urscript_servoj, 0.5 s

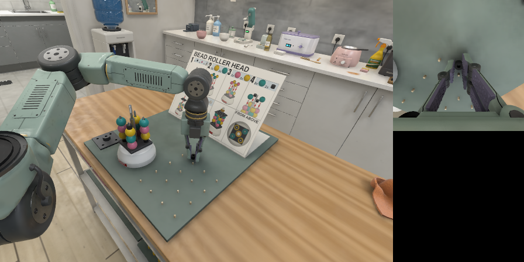R joints -49 108 85 115 71 87 -99, 654 -78 34, 0 0 -100, 55 -84 0, 13. Torso joints 603. Base. Camera 241 -349 470, 69 44 -57, 57 -82 6
servoj([-0.8599, 1.8913, 1.4798, 1.9988, 1.2424, 1.5219, -1.7247])
rq_move(227)
set_torso([0.603])
set_base([0.000, 0.000, 0.0000])

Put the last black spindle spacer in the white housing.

servoj([-0.8921, 1.9605, 1.3713, 1.9509, 1.1376, 1.6019, -1.6936])
rq_move(239)
set_base([0.000, 0.000, 0.0001])
